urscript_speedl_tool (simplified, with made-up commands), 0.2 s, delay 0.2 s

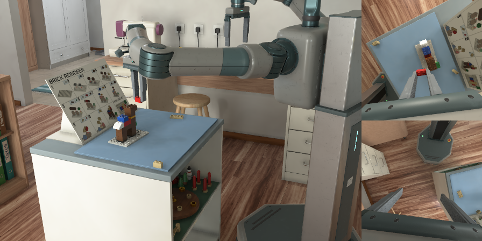R 269 355 1970, 0 100 0, -72 0 -70, 128. L -175 499 1553, 0 100 0, -76 0 65, 30. Camera 685, -1 36 93, 100 2 0

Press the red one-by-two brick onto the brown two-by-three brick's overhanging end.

right: speedl(in_tool([0.000, 0.000, 0.000, 0.00, 0.00, 0.00]), a=5)
right: rq_move(0)
left: speedl(in_tool([-0.004, 0.024, 0.043, -0.02, 0.02, -0.14]), a=5)
left: rq_move(254)
